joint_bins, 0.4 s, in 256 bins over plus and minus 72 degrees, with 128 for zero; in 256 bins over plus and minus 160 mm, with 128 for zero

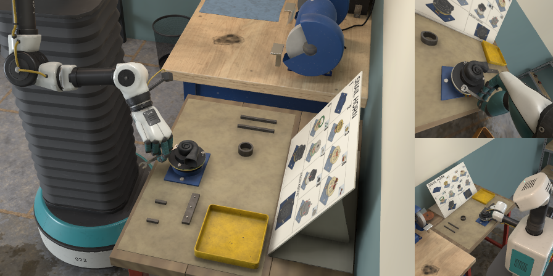R joints -3 29 100 -2 -71 50, 417 -454 50, 0 -4 -100, 74 -67 3, 3, tips 15 36 124, 23 54 126, 6 54 125, -10 43 56, -22 42 51. Torso joints 450. Base. Camera 726 -1465 1010, -14 75 -65, 98 18 0

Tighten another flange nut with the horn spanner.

139 108 120 97 98 161 0 128 128 128 128 128 128 128 128 128 128 128 128 128 128 128 128 128 128 128
